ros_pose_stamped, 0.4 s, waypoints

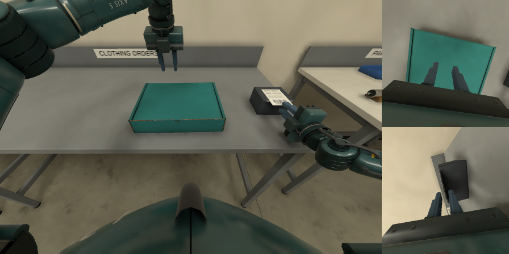R 494 -339 74, 100 1 -10, -10 0 -100, 18. L 608 79 176, 26 0 -97, 0 -100 0, 34. Base. Head 0 45. Camera 110 0 363, 71 0 -71, 0 -100 0
right_pose: {position: {x: 0.4937, y: -0.3386, z: 0.0743}, orientation: {x: -0.527, y: 0.521, z: -0.471, w: 0.478}}
right_gripper: {position: 0.0177}
left_pose: {position: {x: 0.6083, y: 0.0785, z: 0.1761}, orientation: {x: 0.991, y: 0.001, z: 0.131, w: 0.001}}
left_gripper: {position: 0.0343}
base: {forward: 0.0000, left: 0.0000, turn_left: 0.000}
head: {pan: -0.001, tilt: 0.787}

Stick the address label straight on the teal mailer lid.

right_pose: {position: {x: 0.5148, y: -0.3400, z: 0.0735}, orientation: {x: -0.527, y: 0.521, z: -0.471, w: 0.478}}
right_gripper: {position: 0.0179}
left_pose: {position: {x: 0.6084, y: 0.0785, z: 0.1759}, orientation: {x: 0.991, y: 0.001, z: 0.131, w: 0.001}}
base: {forward: 0.0001, left: 0.0000, turn_left: 0.000}
